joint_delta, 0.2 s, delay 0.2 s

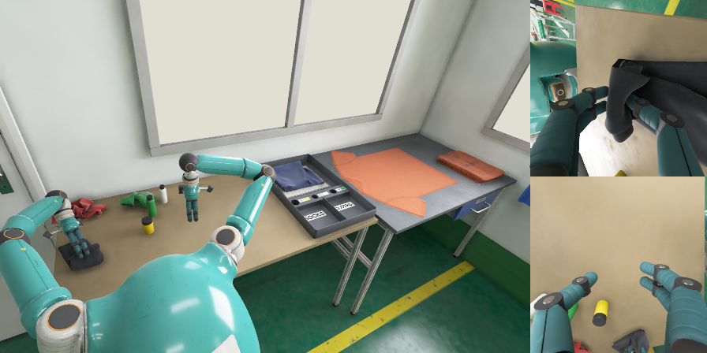R joints 128 93 -59 128 122 -103 -82, 371 -241 952, -1 0 -100, -89 46 1, 59, tips 0 -39 145, 12 37 147, -12 38 147. L joints 130 46 -107 55 -34 114 41, 500 152 841, -75 -7 -65, 65 6 -76, 21, tips 0 18 146, 12 -20 147, -12 -20 146. Torso joints 300. Base. Camera -448 132 1727, 62 -56 -55, -63 -77 8

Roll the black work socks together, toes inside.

R499499502500500499501501t500500500i500500500m500500500 L586395158438746503340499t500500500i500501500m500501500 B500500500
